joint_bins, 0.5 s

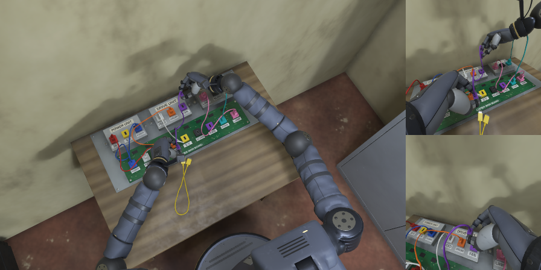R joints 66 16 -44 57 63 -55 37, 756 -56 161, 1 64 -77, 100 -1 1, 5, tips 15 32 124, 16 58 125, 6 45 62, -10 43 56, -22 42 51. L joints 58 41 -57 108 53 -58 67, 579 58 143, 0 -56 -83, -100 6 -5, 3, tips 15 -34 124, 16 -59 126, 6 -45 63, -10 -43 56, -22 -42 51. Torso joints 663. Base. Camera 152 223 1489, 30 -19 -94, -47 -88 3

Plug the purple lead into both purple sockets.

111 121 130 109 130 150 106 0 128 128 128 128 128 128 128 128 128 128 128 128 128 128 128 132 124 130 121 128 119 136 0 128 128 128 128 128 128 128 128 128 128 128 128 128 128 128 128 128 128 128
